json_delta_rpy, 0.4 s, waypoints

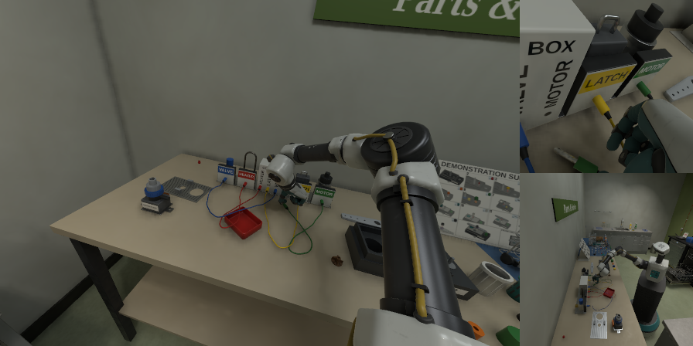R 465 -587 33, 16 -6 -99, -35 -94 0, 12, tips 17 27 106, 17 66 108, 6 43 74, -10 40 66, -22 39 59. Base. Head -43 20. Camera 156 -69 464, 61 -64 -47, -67 -73 13

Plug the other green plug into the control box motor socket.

{"arm": {"position": {"x": 6.5, "y": -2.6, "z": -35.8}, "rotation": {"roll": -0.2, "pitch": -0.2, "yaw": -2.0}, "thumb": {"thumb_x": -0.1, "thumb_y": -0.3, "thumb_z": 0.2}, "index": {"index_x": 0.0, "index_y": -0.3, "index_z": -0.1}, "middle": {"middle_x": 0.0, "middle_y": 0.3, "middle_z": -0.6}, "ring": {"ring_x": 0.0, "ring_y": 0.0, "ring_z": 0.1}, "little": {"little_x": 0.2, "little_y": 0.1, "little_z": -0.4}}}
